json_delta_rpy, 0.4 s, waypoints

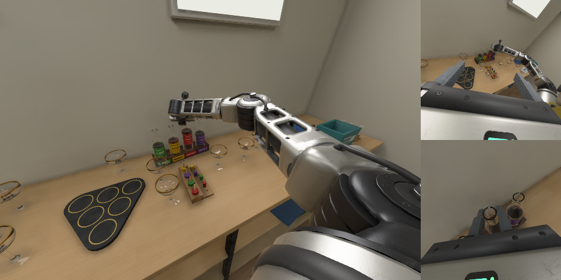R 704 -417 224, 63 -53 -57, -64 -77 0, 27. L 344 237 568, 52 -78 -33, -78 -60 19, 110. Base. Head -42 32. Camera 107 -60 526, 63 -56 -53, -67 -75 0

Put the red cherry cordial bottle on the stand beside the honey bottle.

{"right": {"position": {"x": -0.4, "y": 1.3, "z": -29.9}, "rotation": {"roll": 0.1, "pitch": 0.1, "yaw": 0.1}, "grip": 0.00}, "left": {"position": {"x": -0.4, "y": 0.3, "z": 0.0}}, "head": {"pan": -0.1, "tilt": 0.0}}
